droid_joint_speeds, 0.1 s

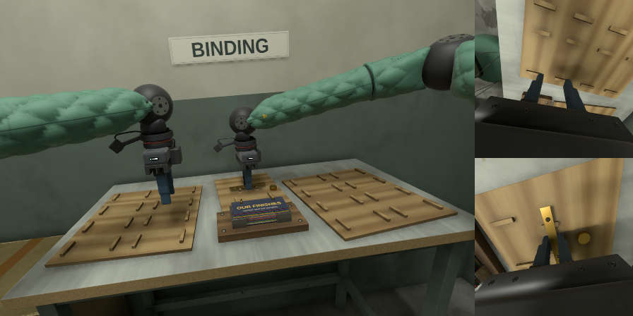R joints 110 33 -114 96 -75 76 -21, 820 -111 24, 0 0 -100, 98 -18 0, 15. L joints 102 43 -93 110 100 -92 -38, 720 139 98, 0 0 -100, 97 -26 0, 40. Torso joints 452. Camera 201 147 331, 89 -33 -30, -37 -93 -7

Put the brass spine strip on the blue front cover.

[0.04, 0.00, 0.04, 0.00, 0.04, 0.06, -0.01, 0.91, 0.00, 0.00, 0.00, 0.00, 0.00, 0.00, 0.00, 0.63, 0.000]
